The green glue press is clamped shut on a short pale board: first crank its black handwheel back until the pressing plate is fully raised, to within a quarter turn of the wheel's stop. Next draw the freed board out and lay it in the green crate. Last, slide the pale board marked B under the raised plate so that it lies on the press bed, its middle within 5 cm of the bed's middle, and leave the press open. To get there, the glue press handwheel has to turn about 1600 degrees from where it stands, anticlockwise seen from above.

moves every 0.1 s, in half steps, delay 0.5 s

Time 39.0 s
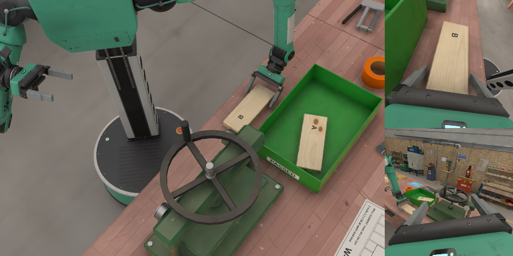C558 R388754453596506474478464409110e295832483 L539889525453569445424500564110e554758563

L497498503500500500490
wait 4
L489486500
L476476498500496500500
L454468491500490500500
L431464487499486501500
L414464481497482503500
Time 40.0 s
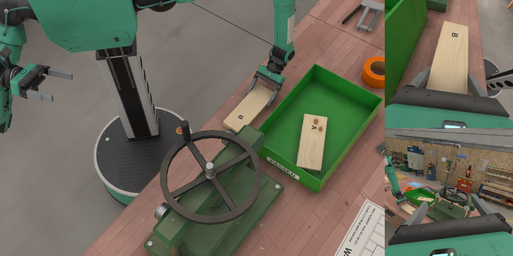C558 R388754453596506474478464409110e295832483 L539889525453569445424500564090e554759563

L408468476499478501500
L402472471499476501500e498500515
L404474466499474501500
R497498503 L408476459496474501500
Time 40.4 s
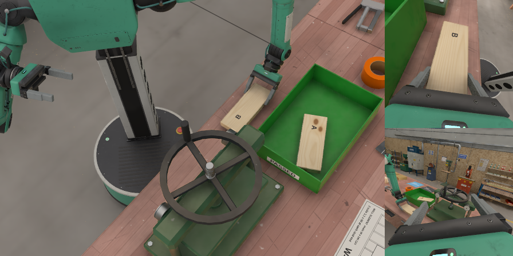C558 R388754453596506474478464409110e295832483 L533885524457570443420500560090e553752564

L418478458497476500500
L438484462499480501500
L459488473499486501500
L478492485
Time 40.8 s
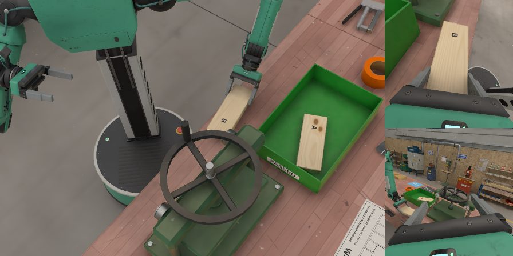C558 R388754453596506474478464409110e295832483 L511878516469570436410500543090e553751566

L492496497497498500500
hold
hold
L484492485500492500500
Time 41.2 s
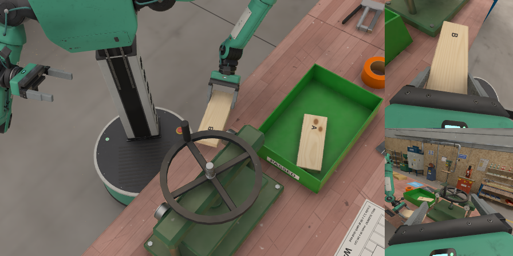C558 R388754453596506474478464409110e295832483 L498875509478570432405499530090e553757565

L469488463500484500500
L456486437497476500500
L454486417497472500500
L460486406497470500500
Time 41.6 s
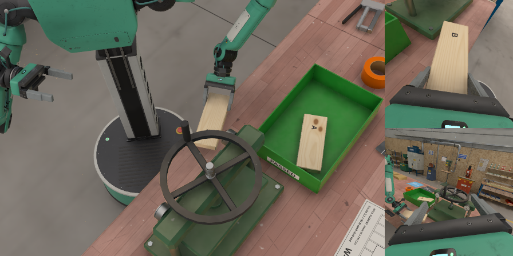C558 R388754453596506474478464409110e295832483 L496875508480569431404500528090e553758565

L470486400497468500500
L479488397497468500500
L486490396497468500500
L490492395497468500500
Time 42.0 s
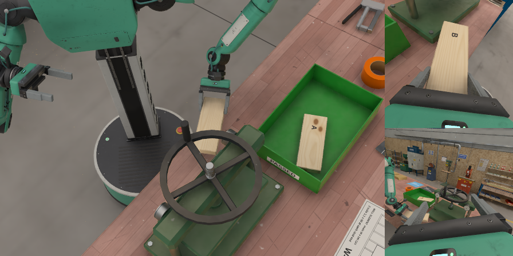C558 R388754453596506474478464409110e295832483 L490873498490570429401500514090e554769561

L490492395497468500500e468572421
L490492395497466500500
L490494395497466500500
L487496398497466500500
